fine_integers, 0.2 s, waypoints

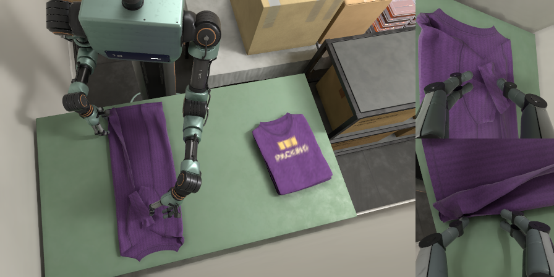R 262 -183 30, 1 26 -97, 99 11 4, 55, tips 0 -37 146, 12 36 147, -12 35 147. L 648 97 77, 42 -49 -77, 5 -83 55, 42, tips 0 30 145, 12 -29 147, -12 -29 147. Base. Camera 768 199 1364, -33 6 -94, -3 100 8
26189,-18323,3041,-19664,-22119,-2936,5522,0,-3673,14594,1152,3585,14672,-1151,3533,14688,64823,9665,7686,25124,2319,5309,4192,0,3018,14543,1152,-2886,14677,-1152,-2881,14662,0,0,0

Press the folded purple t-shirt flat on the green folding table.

25556,-17061,3082,-19680,-21761,-3411,5531,0,-3646,14591,1152,3644,14678,-1151,3569,14692,64813,9616,7702,25131,2316,5309,4191,0,3028,14540,1151,-2896,14670,-1152,-2891,14655,16,-4,5
